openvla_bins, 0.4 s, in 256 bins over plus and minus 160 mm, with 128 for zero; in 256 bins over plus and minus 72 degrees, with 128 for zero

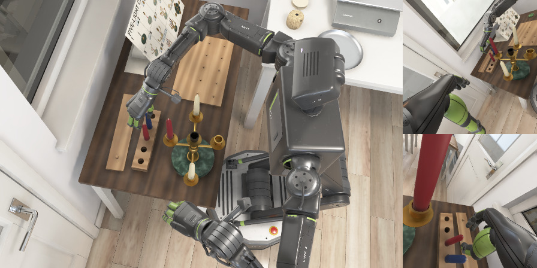R -211 -48 1395, -6 41 91, -70 63 -33, 36, tips 15 22 124, 23 72 125, 6 72 125, -10 40 66, -21 39 60. L -28 236 1043, -5 40 91, 76 61 -23, 96, tips 15 12 123, 21 -106 124, 4 -106 125, -13 -107 122, -28 -104 102. Base. Camera 1448, 5 -41 -91

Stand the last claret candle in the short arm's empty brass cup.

127 131 135 128 128 128 95 128 128 128 128 128 128 128 128 128 128 128 128 128 128 128 128 129 128 128 128 128 255 128 128 128 128 128 128 128 128 128 128 128 128 128 128 128 128 128 128
